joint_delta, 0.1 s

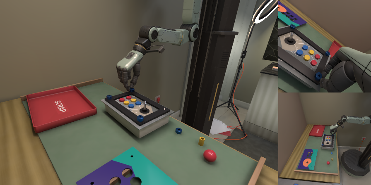R joints -27 -10 107 -2 -59 3, 462 206 892, 1 0 -100, 91 41 0, 0, tips 18 46 146, 22 65 148, 8 54 76, -13 52 67. Torso joints 813. Base. Camera 609 860 1166, -26 -87 -41, -96 27 3

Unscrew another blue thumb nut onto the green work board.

R497499500500500504500t503502499i502493497m500500501r500500500 B500500500
